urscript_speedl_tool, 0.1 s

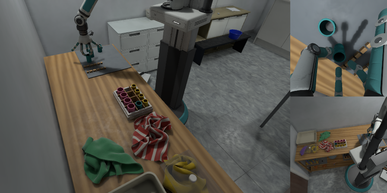R -425 678 1217, 0 100 0, 25 0 -97, 48, tips 0 -32 146, 113 -37 129, 19 26 146, -19 26 146, -112 -36 130. Base. Camera 769, 3 68 73, 100 -5 0

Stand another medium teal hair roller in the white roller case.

speedl(in_tool([-0.001, 0.005, 0.000, 0.00, 0.00, 0.00]), a=5)
rq_move(177)
set_thumb([0.000, 0.000, 0.000])
set_index([0.000, 0.000, 0.000])
set_middle([0.000, 0.000, 0.000])
set_ring([0.000, 0.000, 0.000])
set_little([0.000, 0.000, 0.000])
set_base([0.000, 0.000, 0.00])
